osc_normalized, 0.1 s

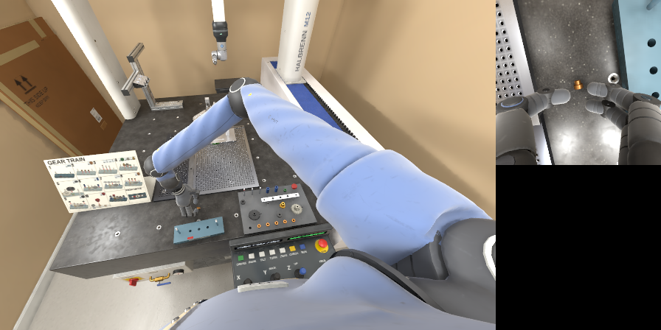R 644 120 13, -2 -18 -98, -94 33 -4, 25, tips 0 -25 159, 15 23 160, -15 22 160. Base. Camera 134 -24 873, 63 -19 -75, -28 -96 0

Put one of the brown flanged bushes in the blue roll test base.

[-0.001, -0.002, -0.014, -0.013, 0.000, 0.032, 0.67, 0.000, 0.000, 0.000, 0.000, 0.000, 0.000, 0.000, 0.000, 0.000, 0.000, 0.000, 0.000]
